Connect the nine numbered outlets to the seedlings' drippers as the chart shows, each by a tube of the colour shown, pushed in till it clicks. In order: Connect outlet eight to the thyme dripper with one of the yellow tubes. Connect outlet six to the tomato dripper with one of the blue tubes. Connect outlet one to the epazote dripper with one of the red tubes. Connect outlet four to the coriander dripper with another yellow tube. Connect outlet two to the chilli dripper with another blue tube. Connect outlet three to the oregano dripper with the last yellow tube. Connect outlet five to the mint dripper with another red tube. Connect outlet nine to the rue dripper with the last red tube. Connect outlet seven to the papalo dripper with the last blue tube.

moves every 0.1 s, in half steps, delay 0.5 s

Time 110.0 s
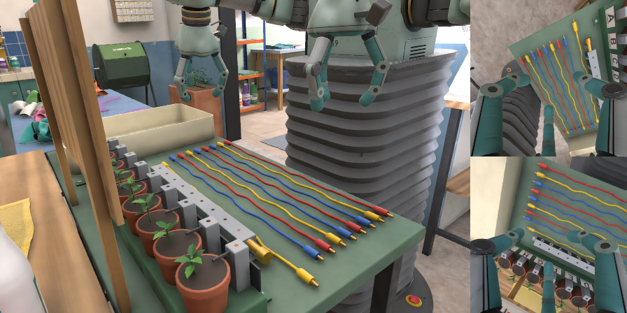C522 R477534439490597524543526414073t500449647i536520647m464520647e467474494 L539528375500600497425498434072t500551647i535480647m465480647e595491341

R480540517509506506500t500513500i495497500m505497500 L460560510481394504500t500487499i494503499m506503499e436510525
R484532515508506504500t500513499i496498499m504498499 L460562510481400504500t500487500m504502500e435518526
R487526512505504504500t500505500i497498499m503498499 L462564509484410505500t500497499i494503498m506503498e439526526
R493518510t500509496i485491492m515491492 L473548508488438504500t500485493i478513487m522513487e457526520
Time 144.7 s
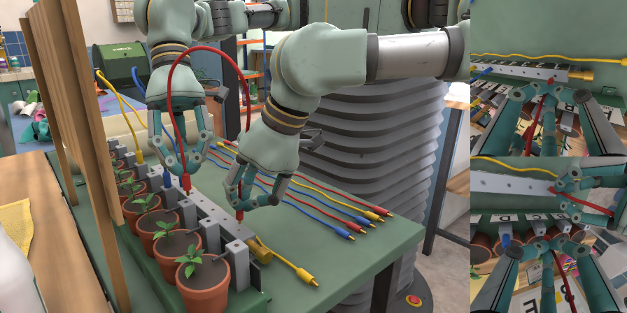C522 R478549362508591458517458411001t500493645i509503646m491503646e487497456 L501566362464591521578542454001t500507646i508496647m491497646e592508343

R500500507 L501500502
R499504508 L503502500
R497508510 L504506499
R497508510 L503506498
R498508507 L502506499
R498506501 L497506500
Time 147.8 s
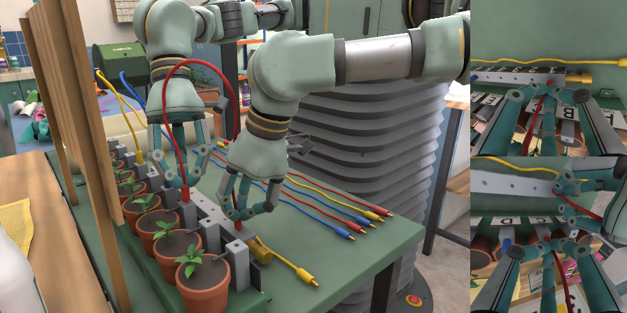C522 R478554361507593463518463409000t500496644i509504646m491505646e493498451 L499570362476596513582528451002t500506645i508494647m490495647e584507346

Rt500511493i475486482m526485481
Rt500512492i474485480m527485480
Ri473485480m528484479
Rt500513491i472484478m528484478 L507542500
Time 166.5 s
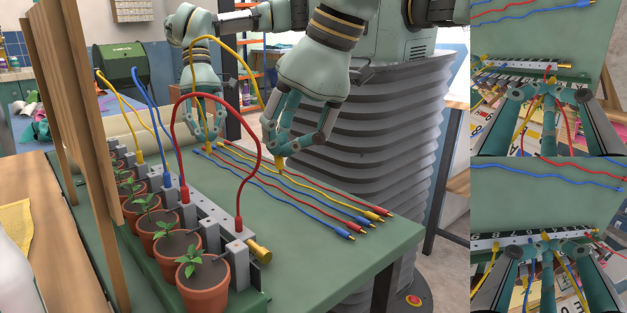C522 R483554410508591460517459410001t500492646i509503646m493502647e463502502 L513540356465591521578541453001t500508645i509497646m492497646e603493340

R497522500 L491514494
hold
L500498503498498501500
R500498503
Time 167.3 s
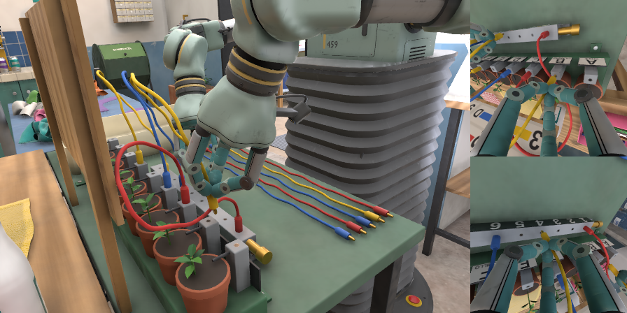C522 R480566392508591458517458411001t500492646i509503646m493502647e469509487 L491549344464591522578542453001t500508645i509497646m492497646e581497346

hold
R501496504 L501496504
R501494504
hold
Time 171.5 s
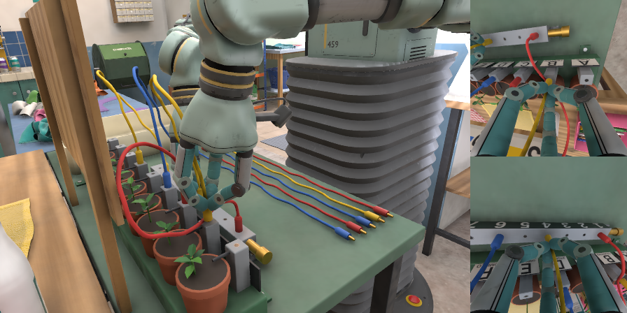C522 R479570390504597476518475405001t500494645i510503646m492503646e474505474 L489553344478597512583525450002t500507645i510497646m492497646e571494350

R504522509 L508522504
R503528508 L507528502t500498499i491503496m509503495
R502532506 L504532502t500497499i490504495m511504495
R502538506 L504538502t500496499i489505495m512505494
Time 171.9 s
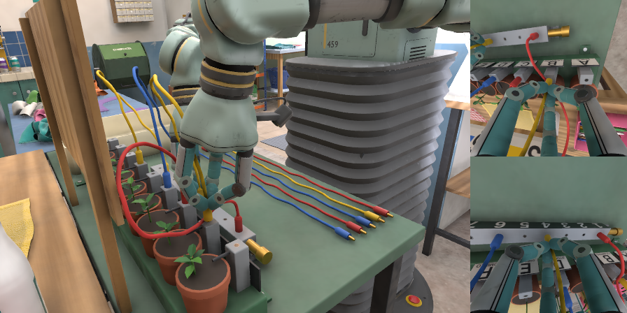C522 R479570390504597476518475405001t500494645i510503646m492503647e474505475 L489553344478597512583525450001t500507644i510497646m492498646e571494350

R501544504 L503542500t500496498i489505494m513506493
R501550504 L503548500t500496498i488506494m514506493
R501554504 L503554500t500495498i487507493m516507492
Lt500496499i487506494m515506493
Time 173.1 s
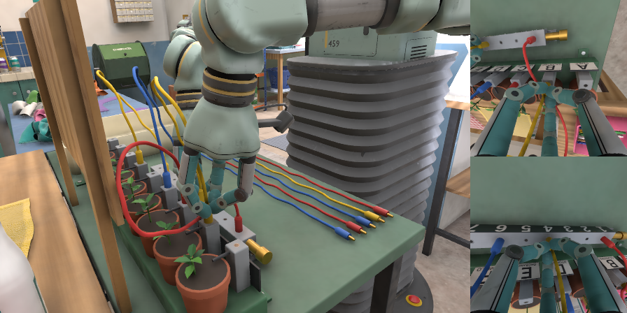C522 R479572391502597477519477404002t500494644i510504646m490503646e475506473 L491558344482598510584521450000t500504643i508497645m490499646e569496351

R505488516t500491502i503504501m497504501 L518488501t500509502i505495501m496494501
R507486530t500492502m496505501 L535484504i505495501m496494501
R518482544i503504501 L559478516m496494502
R531478554504498502500m497503500 L580472530496502498500m498497501
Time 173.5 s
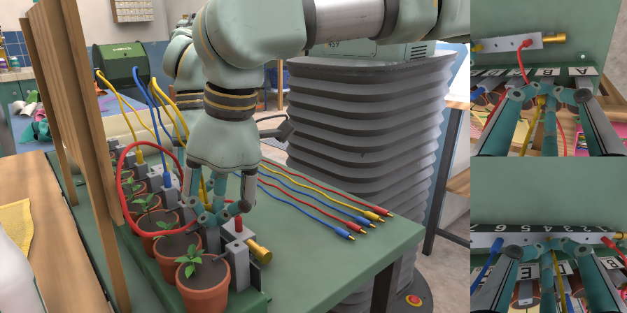C522 R479572391503597477519477404002t500494644i510503645m490503646e475506473 L491560344482598510584520450000t500506644i508497646m491499646e569497351

R540468563515494506500i500501500m499501500 L596456551489506488500
R544462569528488511500 L604444569479512478500
R534464595542482519500m501499500 L608446584469518466500
R517474622551478522500i500499500 L609462588462522459500
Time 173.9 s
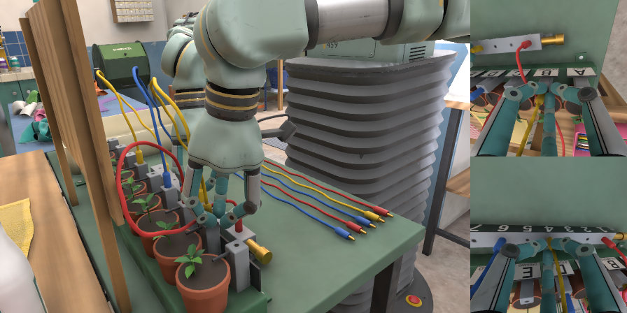C522 R479572392503598480518479404012t500486646i512506646m488506647e474504474 L492559343483598511584520450010t500514646i511494646m489495646e572496349

R492490646556476525500 L596492581458524454500
R471506657558476524500 L579520568457524452500
R456518658556476525500 L561544554458522454500
R448528657555478524500 L550560547459522456500
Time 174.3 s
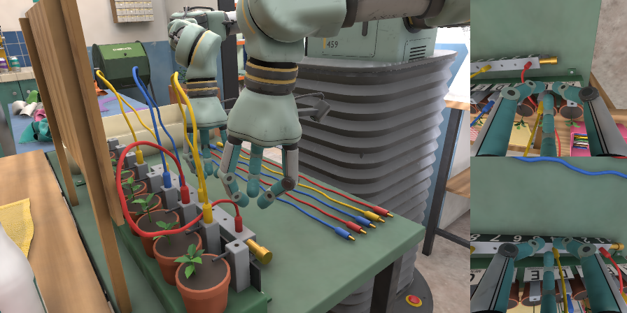C522 R485568401501599486521486403016t500484647i514508647m486509647e471500479 L506554349487599506584514447015t500515646i513492646m487492647e584491344

R447534652555478524500 L544572542459522456500
R449536648555478524500 L543580540460522457500
R454536635552478523500 L538582537462522459500
R458534617550480523500 L531582532464520462500
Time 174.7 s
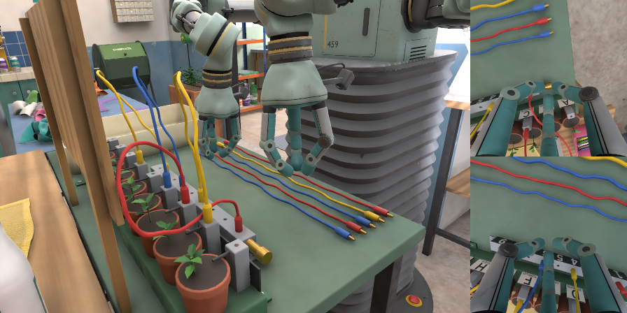C522 R486565419490599509532512406015t500484647i514508647m487508647e471488479 L521550360506599488578488438015t500515646i513492646m487492647e582481346

R467534585544482519500 L522576523466518465500
R476532558538484517500e519532458 L514568515471516472500
R487522530527488512500e513532470 L506548508480512480500
hold
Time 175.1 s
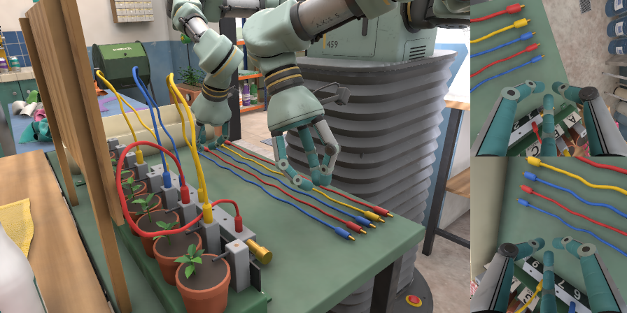C522 R476570447473588539540547421015t500484647i514508647m487508647e470484482 L531561367529588461560452436015t500515646i513492646m487492647e567481354

hold
hold
hold
hold
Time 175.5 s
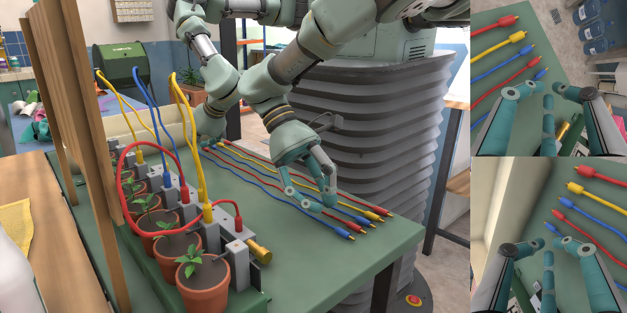C522 R470575462460574555541567439015t500484647i514508647m487508647e472486478 L535572371539573444544432441015t500515646i513492646m487492647e551489365

hold
hold
R503500500 L503500500
hold
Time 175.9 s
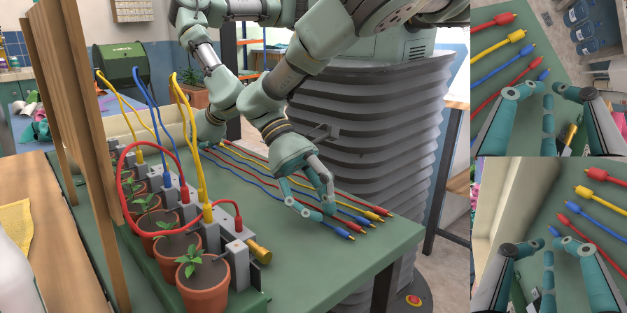C522 R469577465455567559540574447015t500484647i514508647m487508647e473489476 L535577371541567438537425444015t500515646i513492646m487492647e547492368

hold
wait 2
R505510516503500500500 L516512498498500497500
R506524531505498504500 L528526494495502496500
R505538534 L532538493
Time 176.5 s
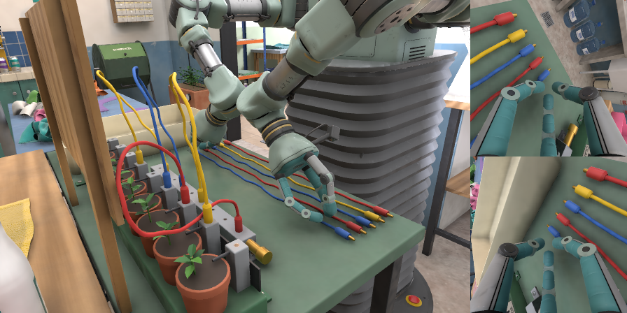C522 R469577465455567559540574447015t500484647i514508647m487508647e473489476 L535577371541567438537426444015t500515646i513492646m487492647e547492368

R505540526 L525538496
R502530513 L512528499499500498500
hold
R502506503 L503506500
Ri500502501
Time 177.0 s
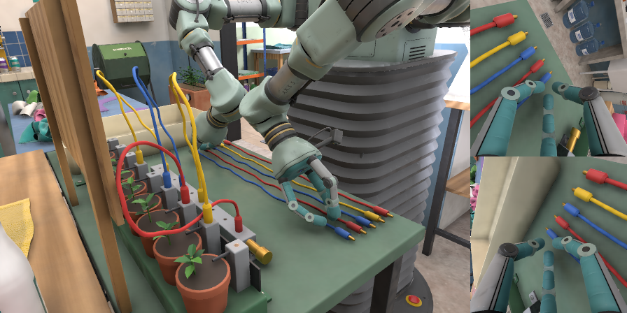C522 R469578466455566560540575447015t500484647i514508647m487508647e473490476 L537579371542566437536425445015t500515646i513492646m487492647e547493368

Ri501503501m500503500 Li501497501
Ri501504501m501504500 Lm500496500
Ri501505501m501505501 Li501496502m500495501
Rt500505500i496501501m504501501 Lt500496500i497499501m504499501
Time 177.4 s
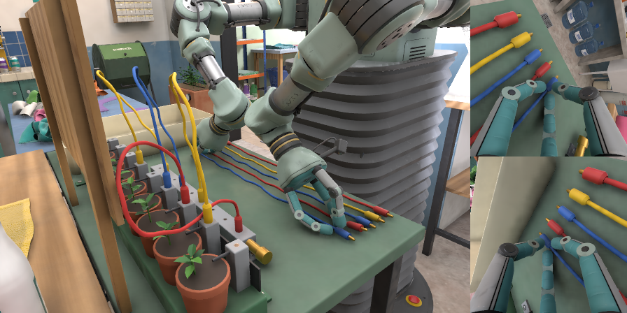C522 R470583469453565560539576449014t500484647i513505646m486505646e473495476 L539583370542565436535424446013t500515646i513494646m487494646e548498368

Ri497500501 Li496500501
Rt500505500i496500501m505500501 Lt500496500i496500500m505500500
Rt500505500i495499500m505499500 Lt500496500i495501500m505501500
Rt500501500i495499500m505499500 Lt500496500i495501500m505501500
R498502504501500502500t500501499i498501499m502501499 Lt500501500i495501500m505501500
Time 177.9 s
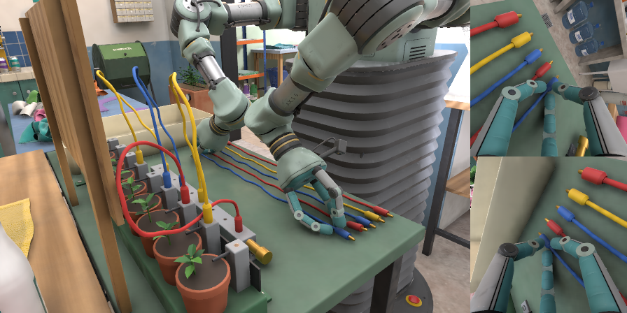C522 R470584469454565560540576448013t500484647i512505646m486505646e473495476 L539584370542565437535424446013t500515646i513495646m487495646e548498368

Rt500508496i491497495m510497495 Lt500499499i497499499m502500499
Lt500492497i490503495m509504495
Lm509503495
Ri491497496
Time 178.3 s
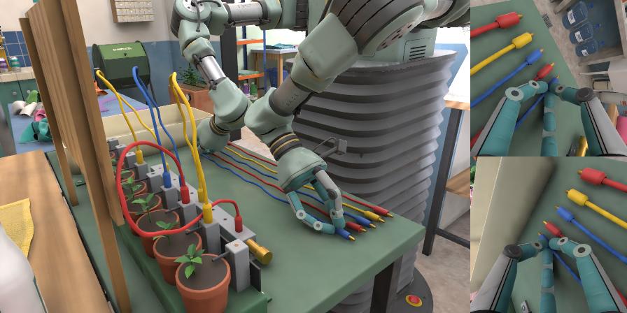C522 R470584469454565560540576448006t500489647i510504647m490504647e473495476 L540584370542565437535424446006t500511646i511496647m490496646e548498368

hold
Lt500494497
hold
hold
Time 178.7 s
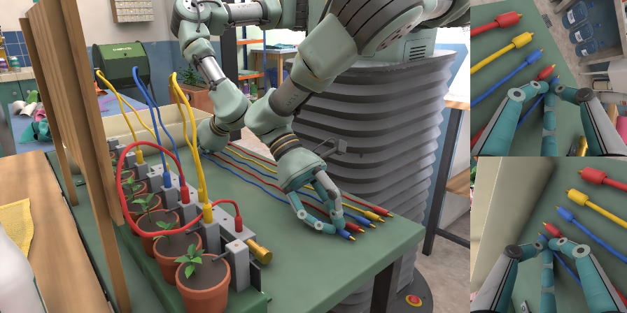C522 R470584469454565561539576449004t500490647i509503647m491503647e473495476 L539584370542565437535424446004t500511647i510497647m491497647e547498368

R498482501490502497500 L503474498506498508500
R498462501481506492500 L504444495515494516500
R500436497462512483500 L502406493528488531500
R504418492448516477500 L501384492538482541500
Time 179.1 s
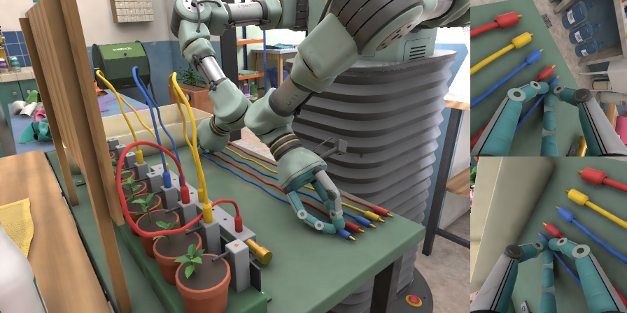C522 R470584469454564561539576449003t500491647i509503647m491503647e473495476 L540584370542564436535424446002t500509647i509497647m492497647e547498368

R506414481437520472500 L499378488547480550500
R509418468433522470500 L495384484550478553500
R511426452432524469500 L488394477551478554500
R515432436432524469500 L483404470551478554500
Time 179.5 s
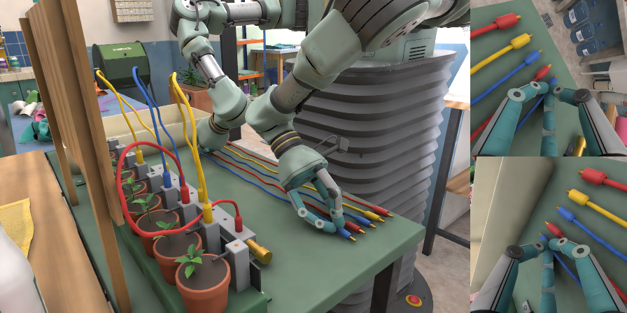C522 R470582469455567559540574446002t500493646i509504647m491504647e472493478 L540581370541567438538426444001t500507646i509496647m492496647e550495366

R519440418432522469500 L478414464552478556500e658504451
R527446402432522469500 L478422461552478556500
R538452384433522470500e496548531 L475430456551478554500
R546458368434522472500e496556505 L475438454548478551500
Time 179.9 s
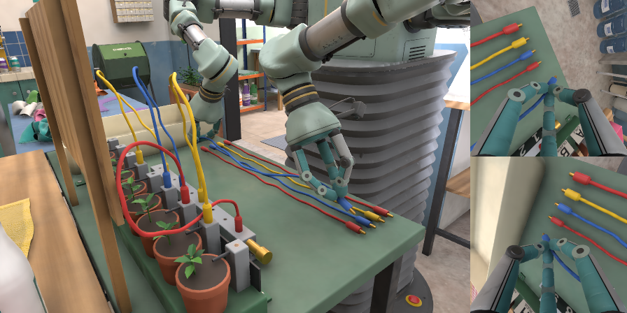C522 R471571466471587539542548423001t500494645i508504647m492504647e464484499 L539564369527588460559452435001t500507646i509496647m492496647e571483351

R553466355440520473500 L474452452545480546500
R559474348446516475500 L474464452538482541500
R562484343457514480500 L472478453531486534500
R564492342468510487500e520566390 L470488453524490525500
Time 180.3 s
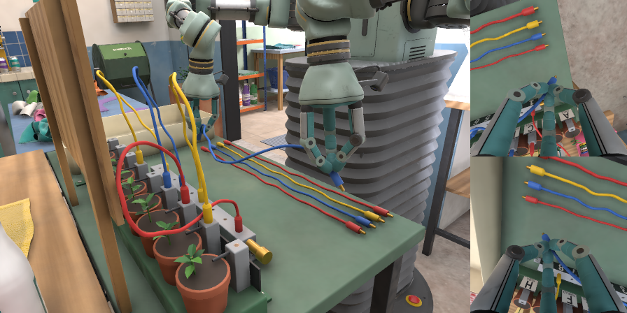C522 R474561453490599506536509407001t500494645i508504647m492504647e462487516 L535550365502599489576492435001t500507646i509496647m492496647e597482342

R560496340480506493500e532554363 L458494447
R553500338e542534353 L442496439508498507500
R541502334 L420500427
R529510338 L405506417
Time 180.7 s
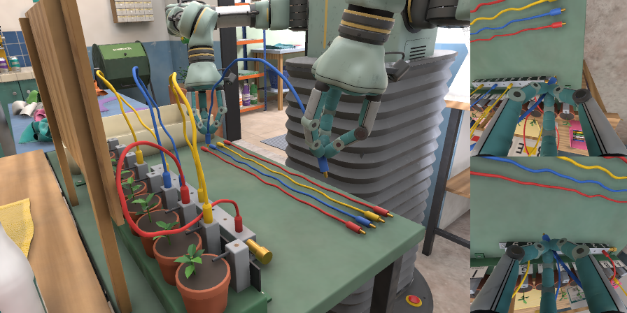C522 R482555430503596473524473407001t500494645i508504647m492504647e462495514 L530542358475596513580528447001t500507646i509496647m492496647e614488339

R513526360 L396518415
R499542388 L400528420
R487556430 L421536442
R484558462 L445538464
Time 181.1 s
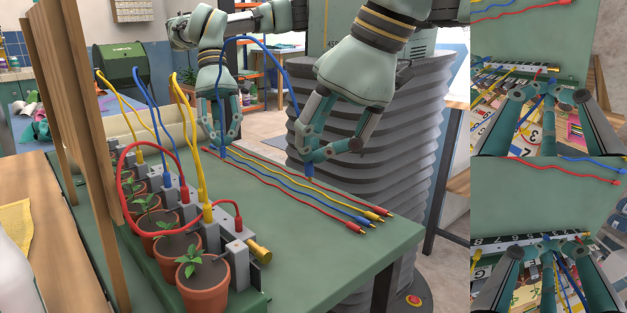C522 R491555404507591459518459411000t500494645i508504647m492504647e465504495 L523541349464591522578542454001t500507646i509496647m492496647e614491339

R489544488 L472528483
hold
R500506503
hold
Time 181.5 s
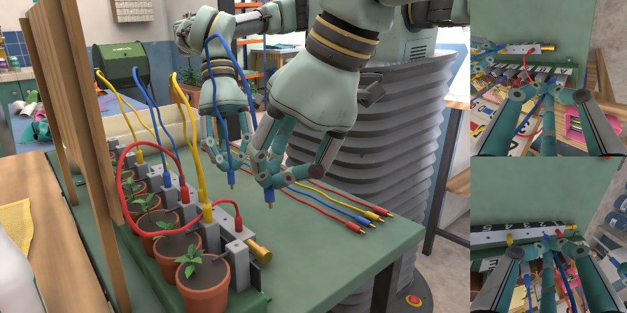C522 R495558380508591459517458411000t500494645i508504647m492504647e475506473 L508543335464590523578543454001t500507646i509496647m492496647e597492341

hold
L500496503498500501500
hold
L501496504
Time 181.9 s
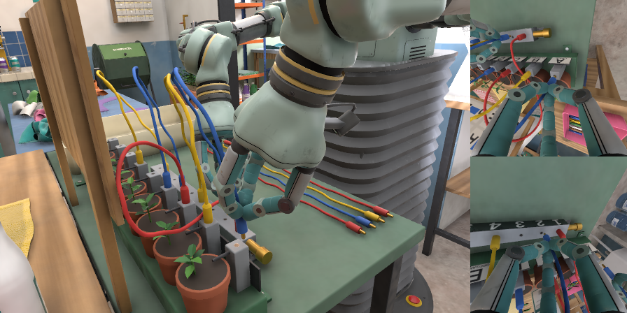C522 R492566374507591459518458411000t500494645i508504647m492504647e479511469 L500549330464591523578542454001t500507646i509496647m492496647e588494343

hold
hold
hold
hold
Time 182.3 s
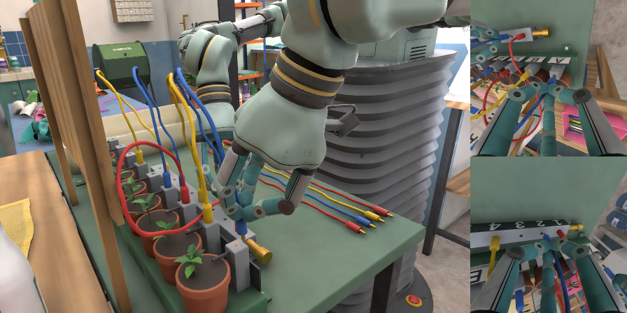C522 R492566374507591459518458411000t500494645i508504647m492504647e479511469 L500549330464591522578542454001t500507646i509496647m492496647e588494343

R501496504 L499496506
hold
L500494507
R501496504
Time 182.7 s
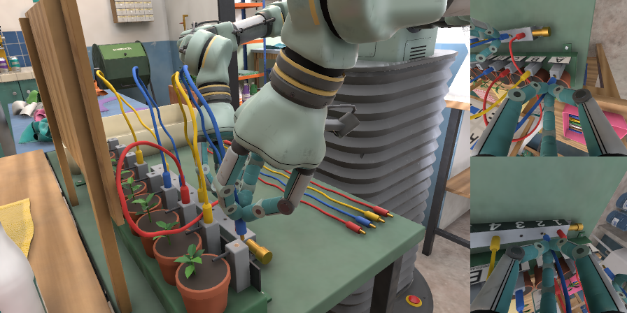C522 R492566374507591459518458411000t500494645i508504647m492504647e479511469 L500549330464591522578543454001t500507646i509496647m492496647e588494343

hold
hold
R499498506 L500500503
R498498507 L495504504
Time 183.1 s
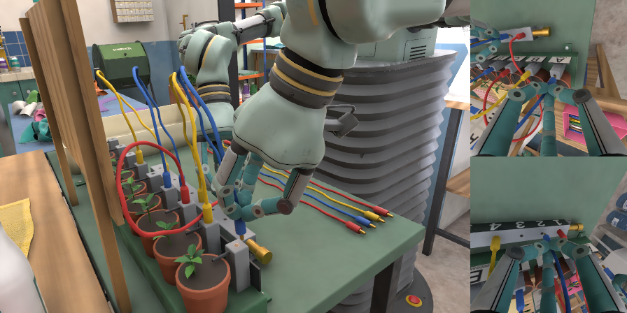C522 R492566375507591459518458411000t500494645i508504647m492504647e479511469 L500549330464591522578543454001t500507646i509496647m492496647e588494343

R496500508 L492506503
R496502505 L491506504
R497504502 L492506503
R497504500 L494506502
R499504498 L494506502
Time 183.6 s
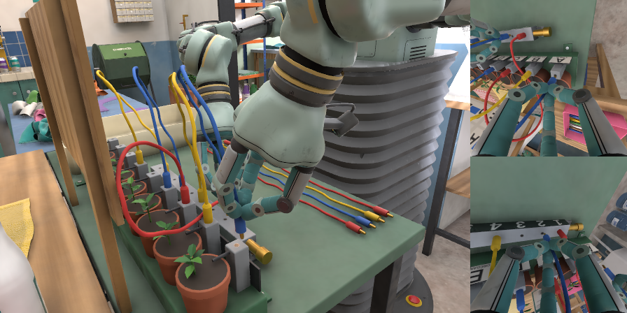C522 R492566375507591459518458411000t500494645i508504647m492504647e479511469 L500548330464591522578543454001t500507646i509496647m492496647e588494343

R498506497 L494506502
R499508498 L497508502
R500510500 L500510503
R501514502 L508516501
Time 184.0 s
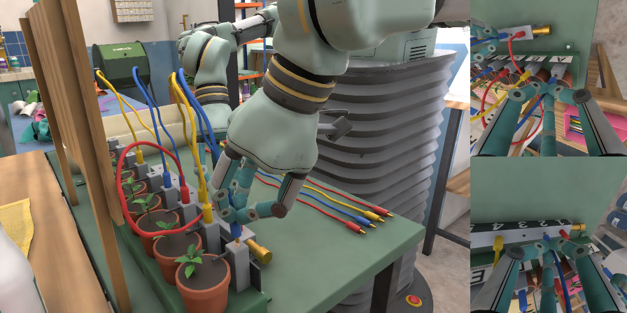C522 R491567375507591459518458411000t500494645i508504647m492504647e478511470 L499550330464591522578542454001t500507646i509496647m492496647e586495344

R502520503 L514520502
R502520503 L516520501
L510518500
hold
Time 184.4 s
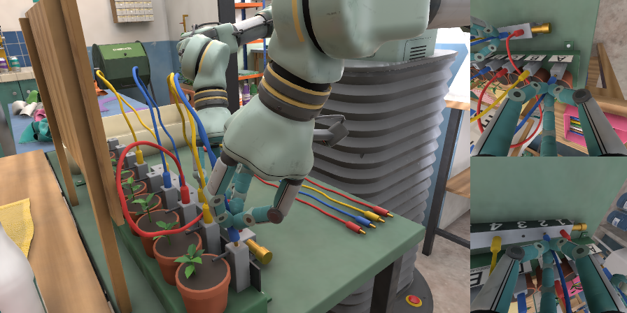C522 R491569374507591459518458411000t500494645i508504647m492504647e479512469 L498551330463590522578543454001t500507646i508496647m492496647e585496344

L503514500
hold
hold
hold
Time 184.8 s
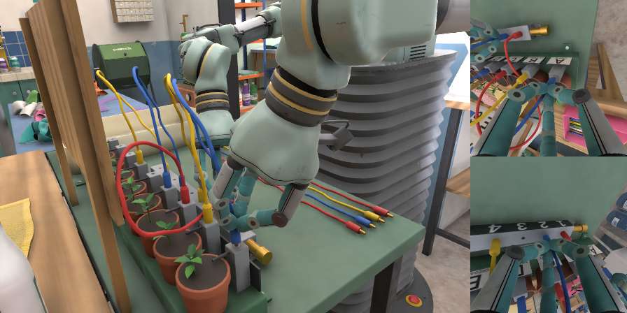C522 R491570374507590458518457411000t500494645i508504647m492504647e479513469 L499553330463590522577543454000t500506646i508495647m492495647e586497344

R500516500516500501500 L504516502494500485500
R500518500528500504500 L504520502486500475500
R500522497539500506500 L501524504481500464500
R502528499542502506500 L500528503480500463500
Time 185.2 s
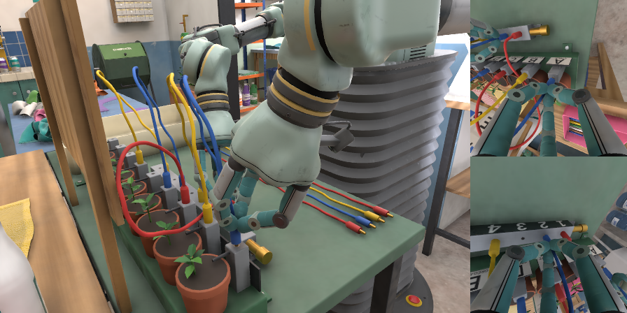C522 R491570374507590458518457412001t500494645i508504647m492504647e479514469 L499553330462590522577543454000t500506645i508495647m492495647e586497344

R500532500532502503500 L501534502483498470500
R500538503t500504498i490494495m511494495 L503540498
R499544506 L505546496
R501542504506500501500t500502499i491496496m509496496 L503544498i490505495m510505495
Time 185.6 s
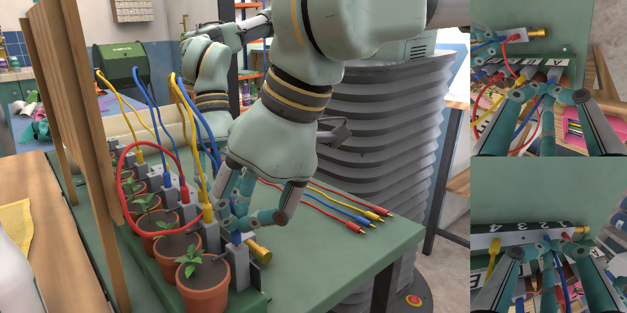C522 R491570374507592462518461410001t500494645i508505647m491505647e481512466 L499553330466592520579539453001t500506645i508495647m492495647e584496344

R501540504 L504544499501500494500i491504496m510505496
R501540504
L504542499
hold
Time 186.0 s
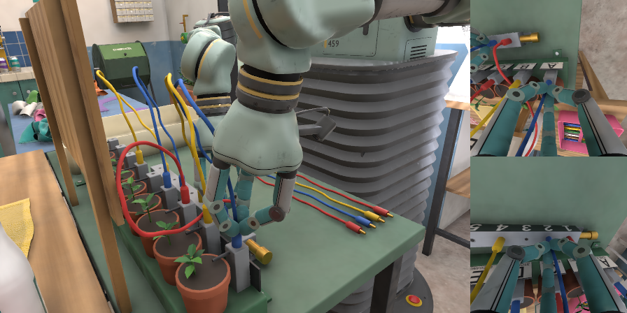C522 R491571374504597478519477404001t500495645i509504647m491504647e488507456 L499554330480597511584523450001t500505645i509496647m491495647e577492347

hold
R501512504t500501500i492496497m509496497 L503514500t500499500i492503497m509504497
R501488504t500496501i497499499m504499499 L504488502t500504501i497501499m504501499
R502480516t500491502i502502500m498502500 L516482501t500509502i502498500m498498500
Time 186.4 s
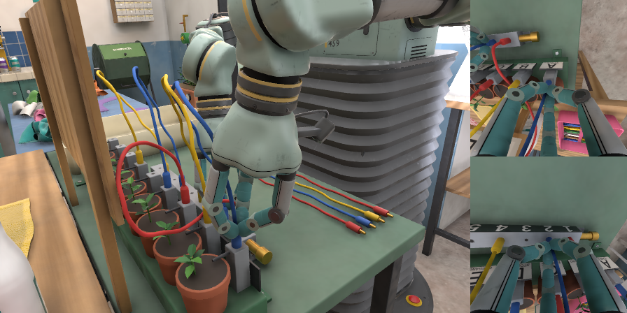C522 R491572374503597478519478404001t500495645i510504646m490505646e489507456 L499555330480597511584523450001t500505645i509496646m491496646e576493348

R504480529t500490502i503503500m496503500 L534480502t500510502i504496500m496496500
R516478545i503504500 L561476514m495496500
R529476556501498502500 L581470534496502498500
R540468563512494506500t500499500i501501500 L595456556490506490500t500501500m499499500
R541462572526490511500 L601446574480510480500
R533462598536486515500 L603446590473514470500
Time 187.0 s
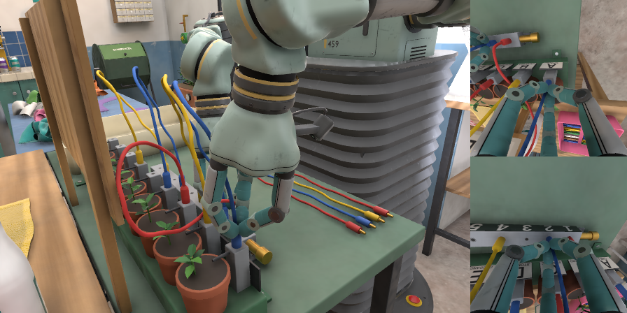C522 R491571374504598480519479404004t500492645i511504647m490505646e489506456 L499554330482598511584521450004t500508646i511496647m491496647e576492348

R522470626543484518500 L601458601469518466500
R507484652545484516500 L595480603468518464500
R497496665545484516500 L584500602468518464500
R486508668542484516500 L571520594469516466500e459468516
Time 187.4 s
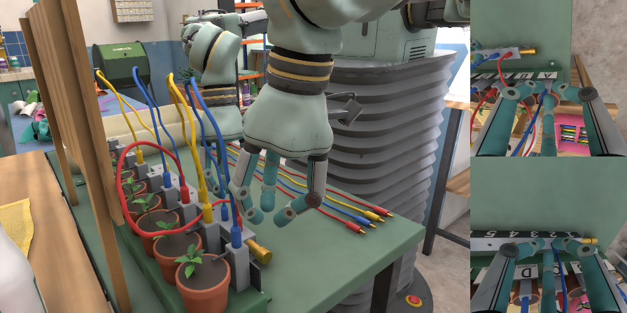C522 R494568381503598481520481404015t500485647i513508647m487508647e483504462 L510550333484598510584519449015t500515647i513492646m486492647e589488343

R481514667542484516500 L561534587472516466500
R477518665540484517500 L554546582472516466500
R477522665540484517500 L552554579473516468500
R477524665539484516500 L551560577472516469500
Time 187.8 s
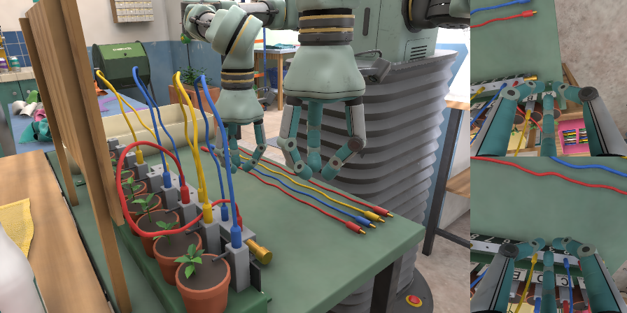C522 R499563399495600502528503404015t500485647i513508647m486508647e480494464 L526544347500600495581497441015t500515647i513492647m487492647e596479342

R478526667539486516500 L551566577472514469500
R477528662539486516500 L551572577472514469500
R478530657540486517500 L547574575472514469500
R477530640539486516500e490522517 L539576566473516470500
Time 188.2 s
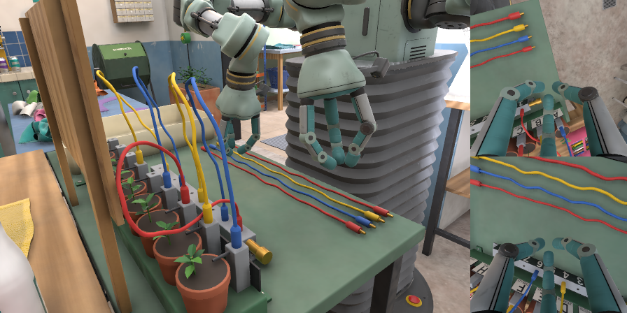C522 R496565422486597520534524409015t500485647i513508647m486508647e475488472 L536547359515597480574476437015t500515647i514492647m487492647e589475345

R480530620539486516500e497528502 L532574556474516472500
R482528589535486514500e503534490 L520572540475514474500
R484526559532488513500e511532474 L510566527478512477500
R491516532522492509500e510522477 L505546514485508484500
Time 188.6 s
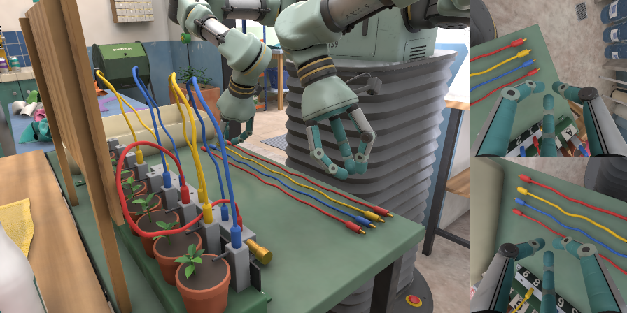C522 R492569452474587541539548421015t500485647i513508647m486508647e471486479 L546558372530587461560451437015t500515647i514492647m487492647e573478350

Re508514484
hold
hold
hold
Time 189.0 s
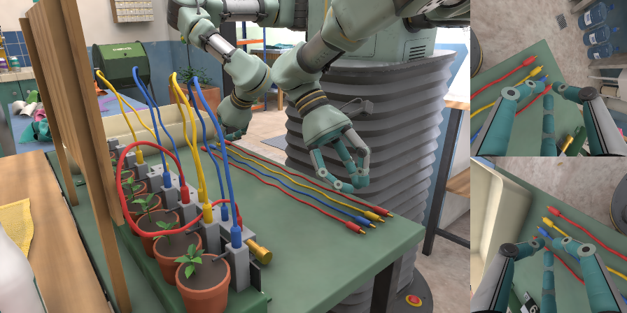C522 R488574473463575556539567437015t500485647i513508647m486508647e470489481 L551570381539574446546433441015t500515647i514492647m487492647e555488361

hold
hold
hold
R502500499 L502498499
